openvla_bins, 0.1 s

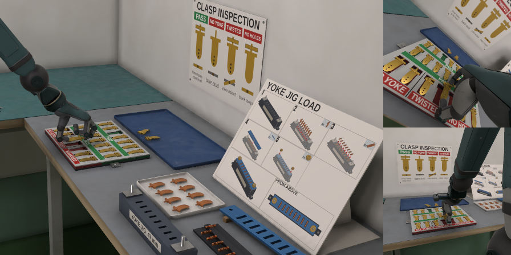R -334 43 1670, -6 92 38, 92 -10 39, 25, tips 16 19 107, 16 74 107, 6 45 65. Base. Camera 672, 6 -93 -35

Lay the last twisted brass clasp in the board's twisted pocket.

127 128 128 128 128 128 27 128 128 128 128 128 128 128 128 128 128 128 128
